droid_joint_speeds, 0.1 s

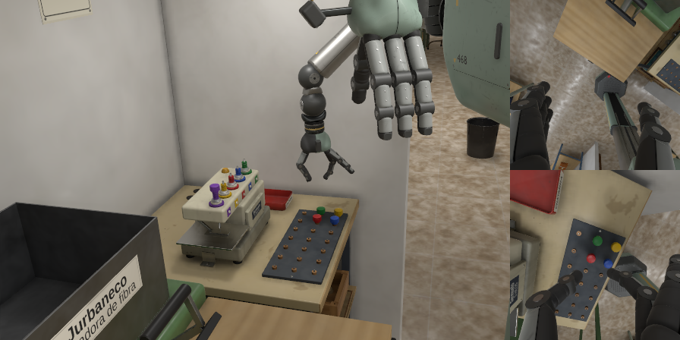R joints 77 92 -117 96 -51 -4 -83, 289 -587 155, -3 0 -100, -100 7 3, 36, tips 0 -28 145, 23 102 129, 0 26 146, -23 103 129. L joints -18 140 39 112 -78 47 -128, 442 300 624, 0 0 -100, 0 -100 0, 126, tips 0 76 145, 23 -74 147, 0 -74 147, -23 -74 147. Torso joints 924. Base. Camera 678 895 803, -12 -92 -37, -99 16 -7

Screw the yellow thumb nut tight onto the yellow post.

[-0.43, -0.02, -0.33, -0.02, 0.73, -0.06, -0.44, 0.72, 0.000, 0.000, 0.000, 0.000, 0.000, 0.000, 0.000, 0.000, 0.000, 0.000, 0.000, 0.000, -0.01, 0.01, 0.00, -0.01, 0.00, 0.00, 0.00, 0.00, 0.000, 0.000, 0.000, 0.000, 0.000, 0.000, 0.000, 0.000, 0.000, 0.000, 0.000, 0.000, 0.000, 0.000, 0.000, 0.00]
